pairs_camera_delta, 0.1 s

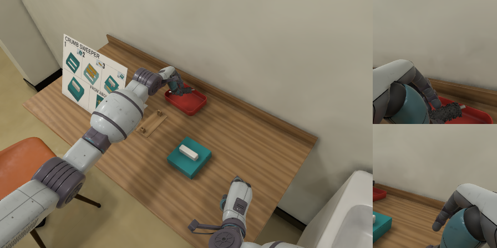R 141 217 892, -1 8 100, 53 -84 7, 16, tips 22 33 153, 23 83 155, 8 55 93. L -30 -157 1225, 45 46 77, 4 85 -53, 22, tips 22 -35 153, 30 -77 155, 6 -79 155. Camera 972, -8 -60 -80

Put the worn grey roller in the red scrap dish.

R: position x=+0 y=+0 z=+0 grip=+1 thumb thumb_x=+0 thumb_y=+0 thumb_z=+0 index index_x=+0 index_y=+0 index_z=+0 middle middle_x=+0 middle_y=+0 middle_z=+0 | L: position x=+2 y=+3 z=+5 rotation rx=+0.0 ry=+0.0 rz=+0.0 grip=-14 thumb thumb_x=+1 thumb_y=-17 thumb_z=-4 index index_x=+0 index_y=+10 index_z=-3 middle middle_x=+0 middle_y=+7 middle_z=-2
